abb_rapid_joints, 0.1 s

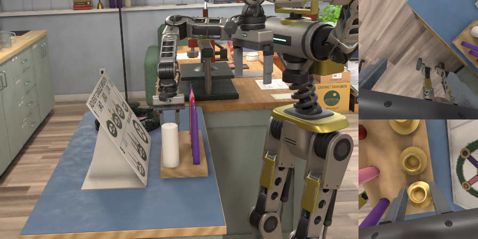R joints 97 44 -117 102 -89 62 -7, 446 -187 919, 4 9 -100, 90 -45 -1, 40. L joints -35 137 42 86 127 -90 26, 458 306 1204, 0 0 -100, 0 -100 0, 110. Torso joints 469. Base. Camera 1261 1358 1507, -46 -83 -30, -87 49 -4
T_ROB_R: MoveAbsJ [96.6,43.8,-117.2,101.7,-88.7,61.7,-7.3], vmax, fine, tool0;
T_ROB_R: g_MoveTo 40.0;
T_ROB_L: MoveAbsJ [-34.7,136.8,42.0,85.6,126.9,-90.0,25.7], vmax, fine, tool0;
T_ROB_L: g_MoveTo 110.0;
Set_torso [469.2];
Set_base [0.0,0.0,0.0];

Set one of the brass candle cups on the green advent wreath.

T_ROB_R: g_MoveTo 0.0;
Set_base [-0.1,0.0,0.0];
